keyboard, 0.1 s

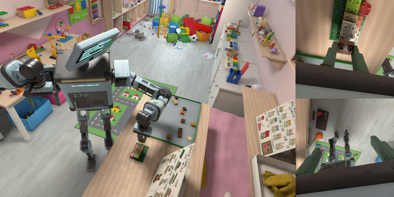R -467 656 674, 0 100 0, -98 0 -19, 110. L 37 974 721, 0 100 1, -94 0 34, 31. Base. Camera 1081, 5 65 76, 100 -8 0

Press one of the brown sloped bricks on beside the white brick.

L> x29
